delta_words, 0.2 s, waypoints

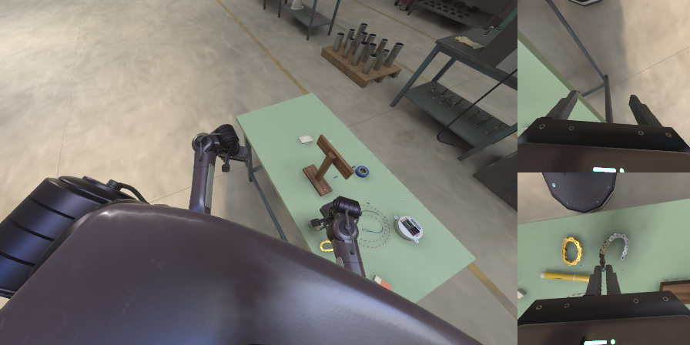R 283 728 173, 7 100 -1, -38 4 92, 8. L -102 637 429, 2 98 19, -98 -2 21, 91. Base. Camera 790, 0 86 51, 100 0 0

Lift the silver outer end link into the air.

R left 5 up 30 away 10 tipaway 5 cw 1 tipright 2 close 7 L right 20 up 14 near 43 tipaway 6 ccw 11 tipright 5 close 33 B500500500
